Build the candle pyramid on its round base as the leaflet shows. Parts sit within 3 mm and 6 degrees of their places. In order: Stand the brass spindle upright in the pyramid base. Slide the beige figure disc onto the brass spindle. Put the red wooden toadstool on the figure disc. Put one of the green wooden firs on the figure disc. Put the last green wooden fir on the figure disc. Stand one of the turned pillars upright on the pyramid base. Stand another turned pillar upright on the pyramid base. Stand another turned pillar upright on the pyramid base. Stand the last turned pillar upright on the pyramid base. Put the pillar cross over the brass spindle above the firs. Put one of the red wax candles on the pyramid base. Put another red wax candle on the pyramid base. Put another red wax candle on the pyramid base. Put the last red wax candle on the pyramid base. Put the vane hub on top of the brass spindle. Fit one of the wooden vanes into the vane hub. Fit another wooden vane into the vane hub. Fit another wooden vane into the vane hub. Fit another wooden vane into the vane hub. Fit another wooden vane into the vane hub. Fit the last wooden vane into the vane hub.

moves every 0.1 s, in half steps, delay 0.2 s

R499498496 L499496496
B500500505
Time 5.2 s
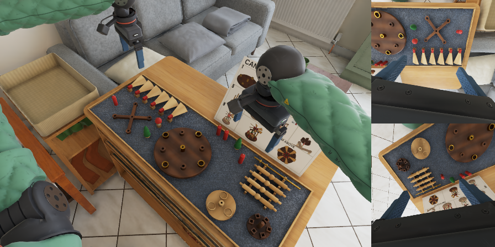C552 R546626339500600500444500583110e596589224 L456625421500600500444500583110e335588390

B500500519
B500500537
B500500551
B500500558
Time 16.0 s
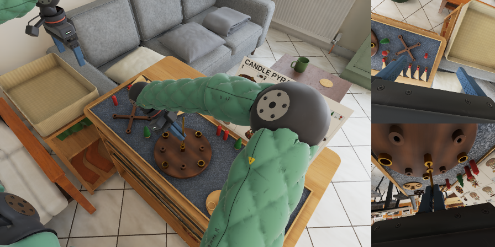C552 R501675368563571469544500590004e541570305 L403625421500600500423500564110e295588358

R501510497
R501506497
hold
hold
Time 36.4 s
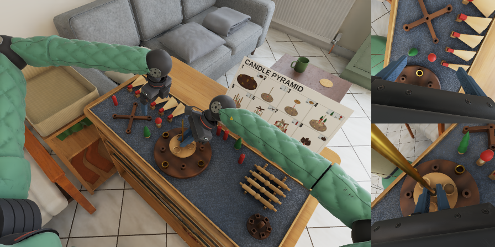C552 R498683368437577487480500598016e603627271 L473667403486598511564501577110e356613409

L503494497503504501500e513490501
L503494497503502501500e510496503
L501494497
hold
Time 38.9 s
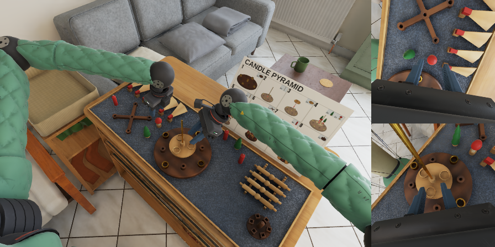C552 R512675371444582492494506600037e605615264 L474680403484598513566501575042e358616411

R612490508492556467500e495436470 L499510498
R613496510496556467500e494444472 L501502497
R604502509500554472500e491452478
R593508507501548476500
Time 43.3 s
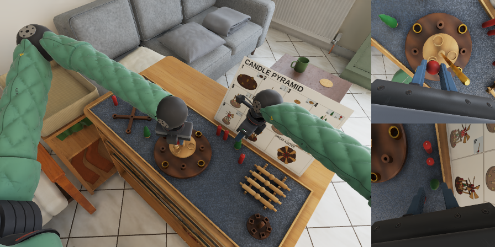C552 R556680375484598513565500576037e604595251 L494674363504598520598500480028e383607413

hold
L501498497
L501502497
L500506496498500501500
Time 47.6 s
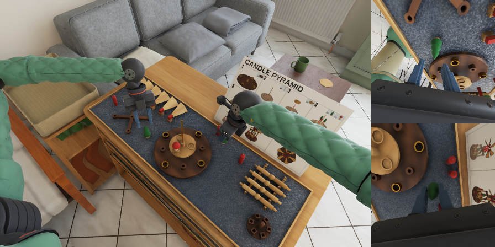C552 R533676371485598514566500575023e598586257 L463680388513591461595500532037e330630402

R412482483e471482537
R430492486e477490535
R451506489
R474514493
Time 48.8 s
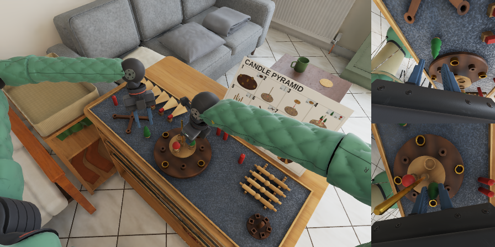C552 R508675367484598514566500575023e590580265 L463680388513591461595500532037e330630402

R499508496
R499508496
R501508497
R502508499
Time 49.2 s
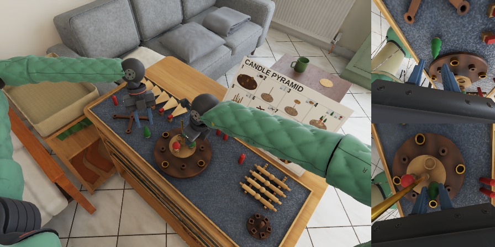C552 R507678367484598514566500575023e590581266 L463680388513591461595500532037e331630402

R502504499
hold
hold
R499498498503500501514
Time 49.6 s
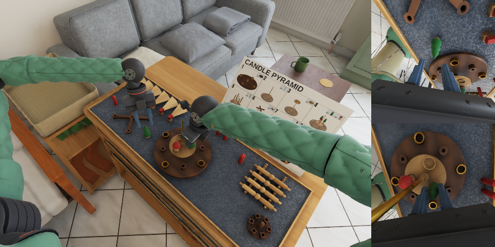C552 R508679367484598514566500575023e590582266 L463680388513591461595500532037e331630402

hold
R500498496500500500500
hold
hold
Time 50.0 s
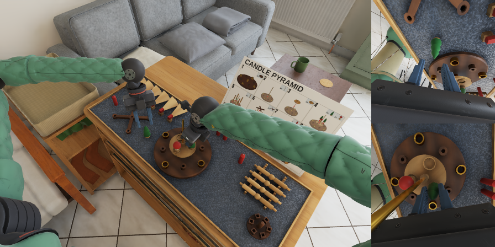C552 R508679367484598515566500575023e591582266 L463680388513591461595500532037e331630402

R501488497 L499508498500498500500
R503476497 L499522498
R510466492e501494491 L501538497
R517464489500500500487 L501550497502500499500
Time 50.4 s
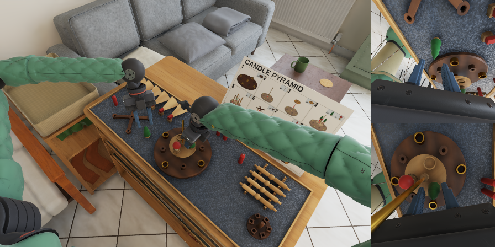C552 R508679367484598514566500575037e591582266 L463681388513591461595500532037e330631402

R538472481504500505500 L501546497
R563484474508500510500 L499532498e506508504
R588492468514502514500 L500518496e508500503
R600500464517502517500 L501508497500500500463
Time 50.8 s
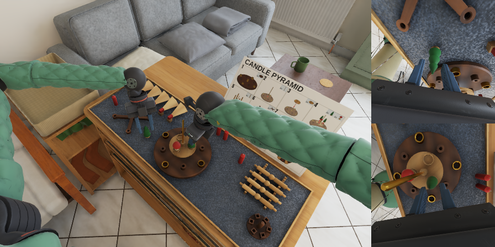C552 R514672365482597516566500575024e597582255 L463691388513591461595500532037e331634402

R605508462519502521500e568580388 L499502498
R602510465519502521500
R602514465519502521500
R602518465518502519500e542590398
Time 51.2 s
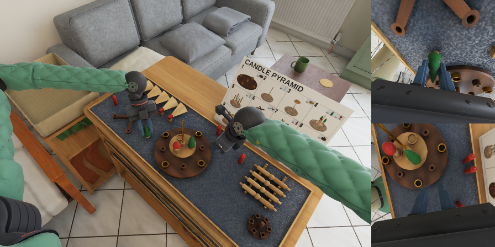C552 R536673357469591528567499574024e611597229 L463693388513591461595500532023e330634402

R604522464518502519500e533588402
R602522465519502521500e525588405
R598528466519502521500 L499490498
R588530468515502518500 L501478497
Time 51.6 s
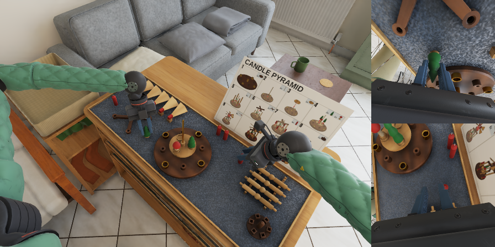C552 R558678350457581540568499573024e619615206 L463693388513591461595500533023e330634402

R568530476511502511500 L510462494500498500500
R545530483507500506500 L526448490500494500500
R524530491 L549438481500488500500
R507524497 L573436472500482500500e571464528
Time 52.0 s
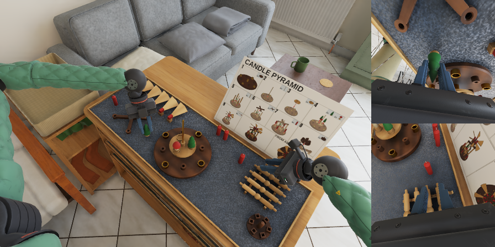C552 R575684344449571549569500572024e620629193 L465688387514591462594500534023e332632403

R500514500 L587440469500480500500
L594444466500480500500
L588458466500482500500
R499496496 L578472470502484499500e581474522
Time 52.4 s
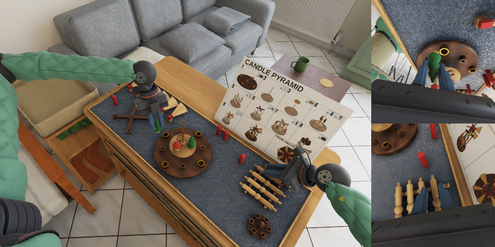C552 R577689344448570549569500573024e620631193 L479677383517591463590501544023e343626407

L560490477501488497500e564484516
L538506483499492498500e543496511
L520516490
L507518495
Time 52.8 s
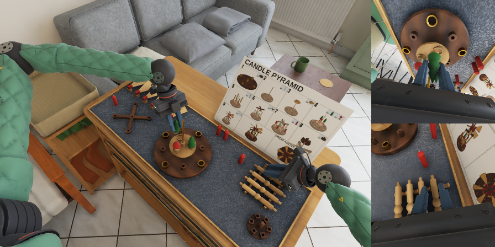C552 R577689344448570549569500573024e620631193 L496671377521592466584500554023e359620412

L497512499
hold
L497498499
hold
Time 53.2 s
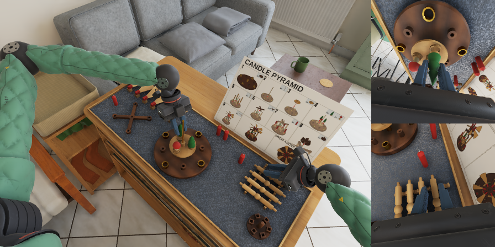C552 R577689344449570549569500573024e620631192 L499675375522591466583500556023e361621413

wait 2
R498496501
R496496501 L496498501
R496498501
hold
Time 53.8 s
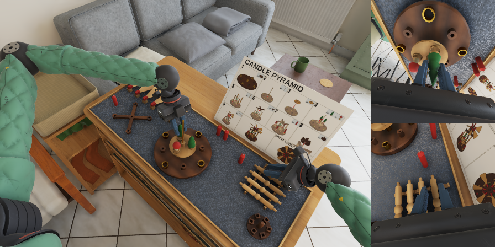C552 R577689344449570549569500573024e620631193 L499675376522591466583500556023e361621413

hold
hold
L499500498502500499500
L499504498
L499508496502500499500
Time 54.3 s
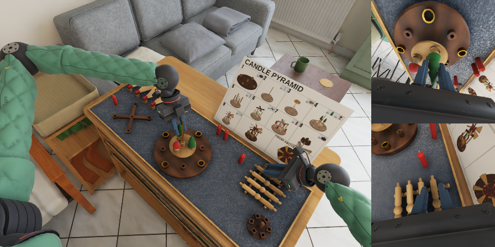C552 R577690344449570549569500573024e621631193 L499675376522591466583500556023e361622413

L499510498
L499508498
L499508498
L497508499
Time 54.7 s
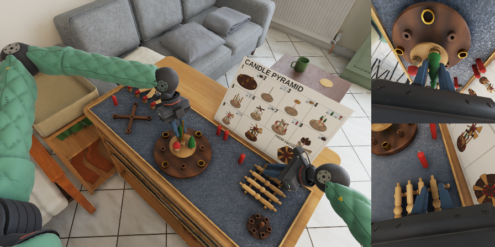C552 R577690344449570549569500573024e621631193 L499677375523592467583499556023e361622413

hold
hold
L499498498
hold
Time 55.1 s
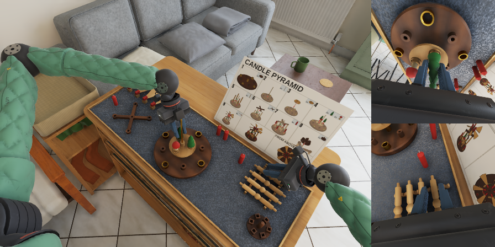C552 R577690344449570549569500573024e621631193 L499679375523592467583499556023e361623413

hold
L497498499500500500514
hold
hold
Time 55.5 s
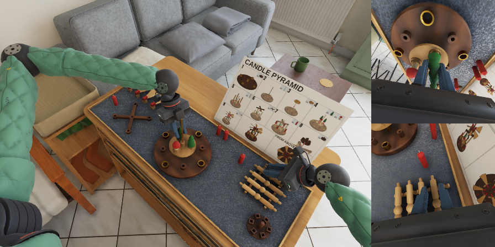C552 R577690344449570549569500573024e621631193 L499679375523592467583499556023e361623413

hold
L500496500
R499508498 L497486503
R499522498500502500500e501506515 L492474507
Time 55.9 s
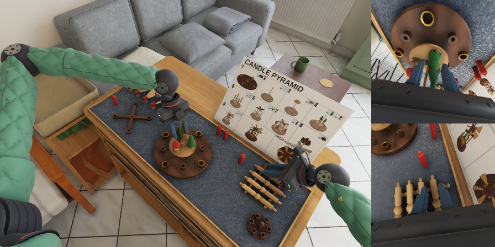C552 R577690344449570549569500573024e621631193 L499679375523592467583499556037e361623413

R499528498 L484468515501498502500e492488497
R497524499 L473468523501494504490e483488494
R497516499 L449478539504482511500e462492489
R499508498500500500476 L423494557506466521500e447496484
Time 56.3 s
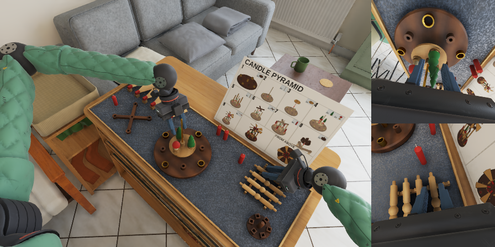C552 R577695344449570549569500572024e621632194 L495673379522592468582500558033e357621411

L406510568509452524500e436498478
L400522573513446527500
L395530577515442527500
L398534576516442524500
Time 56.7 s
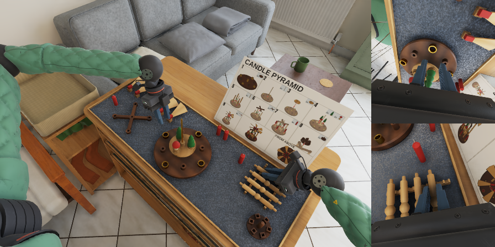C552 R577696344449570549569500572014e621632194 L480674391516596478563507578027e347620408

L401540572518444523500e444516477
L409544565517448521500e453514479
R499488498 L427546550514458514500e466516483
R499474498 L451544534510474509500e477522492
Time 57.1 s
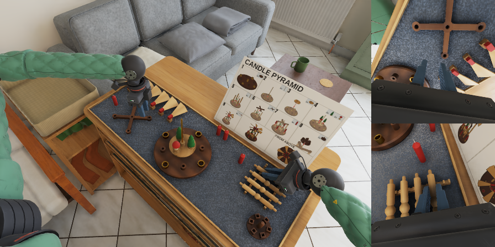C552 R577696344449570549569500572014e621632194 L456684408503600495519504598027e328625400

R497458497 L474536516506488504500e493514498
R492448495501498497500 L491528505
R471444486504496488500 L499514498
R448448475508492477500
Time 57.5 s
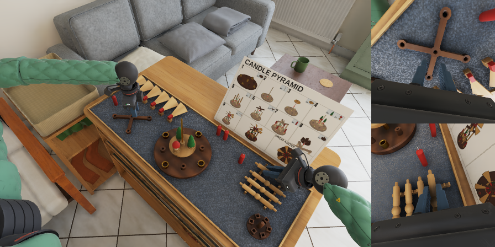C552 R576689344449571549569499572014e620630193 L449692413500600500507500600027e323628398

R428460470512488465500
R416468470515482451500e492442512
R412476476514478443500e491432531
R410480483512476442500e490432553
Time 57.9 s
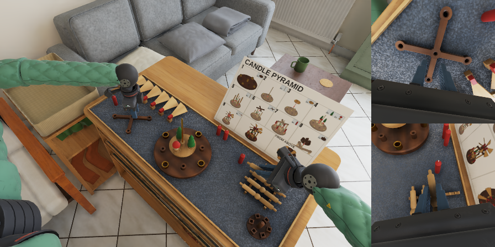C552 R562680339464577552559476577014e619620190 L449693413500600500507500600027e323629398

R410484490508476443500e488428573
R409482497505474440500
R411480502501474442500
R409478507499474441500
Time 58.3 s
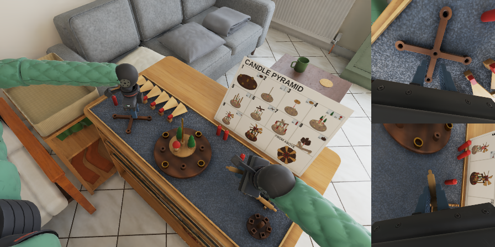C552 R545677336486583553533453582014e617608199 L449693413500600500507500600027e324629398

R414478510496476444500e453424645
R419478512493476447500e436422647
R421476518488476447500e432438653
R416474522485476446500e430472664
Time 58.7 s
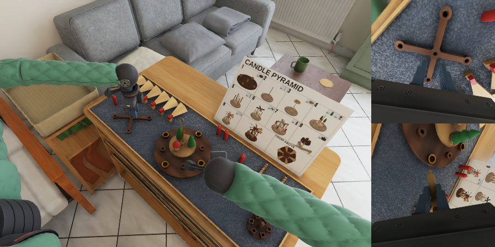C552 R524673339516584551490450586014e605585233 L449693413500600500507500600027e324629398

R416474526484478446500e421478661
R423472529481480450500e395450643
R424468536479480450500
R420462544475480452500
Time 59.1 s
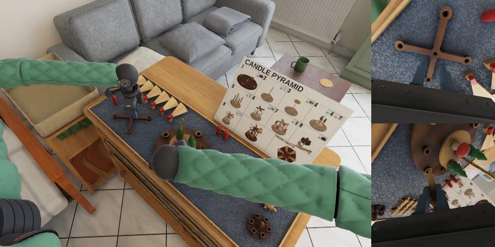C552 R509668344538580547462468587014e593579258 L449694414500600500507500600027e324628398

R422462554479484461500
R426466565486492475500
R439478564494496490500
R453492557e444508554
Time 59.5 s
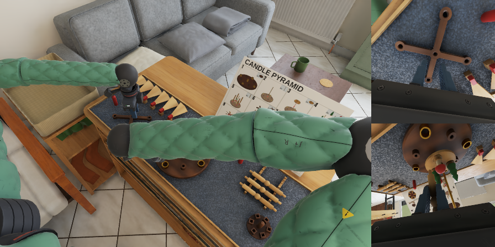C552 R490660357558572539445499583014e559563287 L449693413500600500507500600027e324628398

R467516543
R478542528
R488562518
R494568507
